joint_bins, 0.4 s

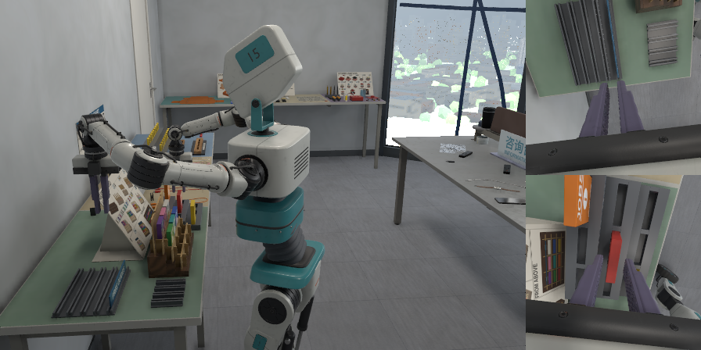R joints 105 35 -122 66 -68 74 -90, 579 -298 145, 0 0 -100, -91 -42 0, 33. L joints 127 61 -111 93 108 -101 -35, 451 370 322, 1 -1 -100, -91 -42 -1, 14. Torso joints 393. Base. Camera -471 1466 864, 33 -89 -31, -94 -34 0

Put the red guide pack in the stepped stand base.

123 127 128 126 127 124 126 66 128 128 128 128 128 128 128 27 128 128 128 128
